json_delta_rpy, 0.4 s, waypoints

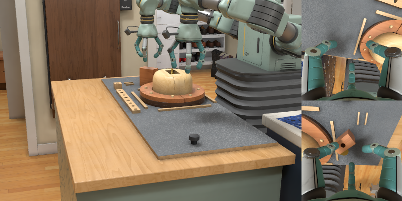R 492 -230 142, 0 0 -100, -46 -89 0, 62, tips 0 -44 146, 31 18 137, -32 18 139. L 466 202 183, 2 -1 -100, 68 -73 3, 82, tips 0 49 146, 42 -24 147, -43 -24 146. Base. Camera 974 1565 479, -26 -93 -28, -96 27 0

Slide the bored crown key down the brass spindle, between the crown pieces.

{"right": {"position": {"x": 9.6, "y": 19.4, "z": -21.8}, "rotation": {"roll": 0.1, "pitch": -0.3, "yaw": 6.7}, "grip": 0.36, "thumb": {"thumb_x": 0.0, "thumb_y": 8.0, "thumb_z": -7.7}, "index": {"index_x": -1.5, "index_y": -0.8, "index_z": -2.9}, "middle": {"middle_x": 2.3, "middle_y": -1.2, "middle_z": -3.6}}, "left": {"position": {"x": -32.7, "y": 125.0, "z": 13.3}, "rotation": {"roll": 0.7, "pitch": 0.9, "yaw": 0.0}, "thumb": {"thumb_x": 0.0, "thumb_y": 0.9, "thumb_z": 0.0}, "index": {"index_x": -0.7, "index_y": -0.2, "index_z": 0.2}, "middle": {"middle_x": 0.4, "middle_y": 0.1, "middle_z": 0.0}}, "base": {"forward": 0.0, "left": 0.1, "turn_left": 0.0}}
